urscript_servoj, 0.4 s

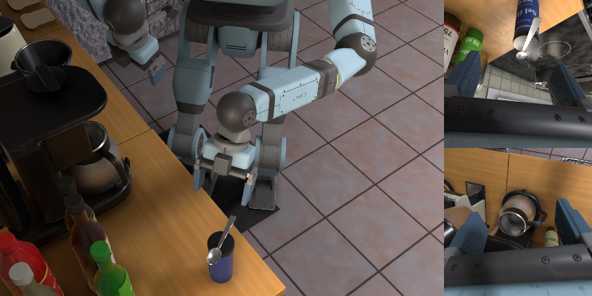R joints 108 20 -101 72 -60 105 -100, 644 -124 374, -33 -6 -94, 43 88 -21, 94. L joints 75 11 -62 57 51 -80 29, 838 91 231, 42 -8 -91, 18 98 0, 93. Torso joints 403. Camera 1431 190 1055, -65 -11 -76, -17 99 0
servoj([1.8817, 0.3503, -1.7693, 1.2636, -1.0389, 1.8351, -1.7437]) # right
rq_move(0) # right
servoj([1.3090, 0.1835, -1.0755, 1.0008, 0.8915, -1.4043, 0.5095]) # left
rq_move(2) # left
set_torso([0.403])

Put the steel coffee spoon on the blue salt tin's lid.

halt
